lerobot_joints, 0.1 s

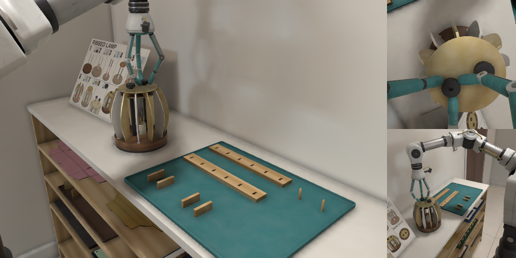R joints 117 -1 -111 65 -59 82 105, 540 161 203, 0 0 -100, -69 72 0, 26, tips 0 -20 198, 17 7 199, -15 12 199. Torso joints 341. Base. Camera 59 -778 478, 54 75 -39, 81 -58 -1
{"j1.pos": 116.7, "j2.pos": -1.2, "j3.pos": -111.1, "j4.pos": 64.7, "j5.pos": -58.8, "j6.pos": 82.4, "j7.pos": 105.3, "grip.pos": 15, "thumb_x.pos": 0.0, "thumb_y.pos": -20.2, "thumb_z.pos": 198.4, "index_x.pos": 17.2, "index_y.pos": 7.4, "index_z.pos": 199.1, "middle_x.pos": -15.3, "middle_y.pos": 11.6, "middle_z.pos": 199.0, "t1.pos": 340.7, "forward.pos": 0.0, "left.pos": 0.0, "turn_left.pos": 0.0}

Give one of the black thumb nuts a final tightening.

{"j1.pos": 116.7, "j2.pos": -1.2, "j3.pos": -111.1, "j4.pos": 64.7, "j5.pos": -58.8, "j6.pos": 82.4, "j7.pos": 105.4, "grip.pos": 17, "thumb_x.pos": 0.0, "thumb_y.pos": -21.5, "thumb_z.pos": 198.4, "index_x.pos": 18.2, "index_y.pos": 8.4, "index_z.pos": 199.1, "middle_x.pos": -17.0, "middle_y.pos": 11.6, "middle_z.pos": 198.9, "t1.pos": 340.7, "forward.pos": 0.0, "left.pos": -0.1, "turn_left.pos": 0.0}
